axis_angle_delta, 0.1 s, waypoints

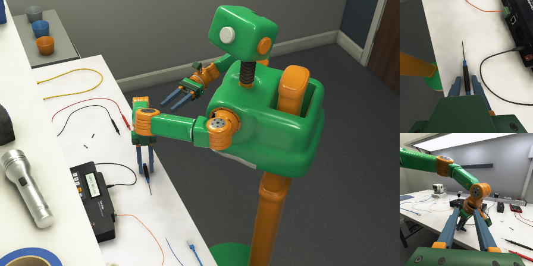R 316 -41 187, 32 94 -10, 94 -33 -9, 35. L 335 109 16, -23 37 -90, 85 53 1, 25. Camera -226 1249 1353, 23 -70 -68, -94 -35 4

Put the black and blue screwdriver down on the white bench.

right position: 0.0 0.0 0.0; rotation: -0.55 -0.20 0.81 0.5
left position: 0.4 -0.5 3.0; rotation: 0.85 0.49 0.22 0.2; gripper: 3.6
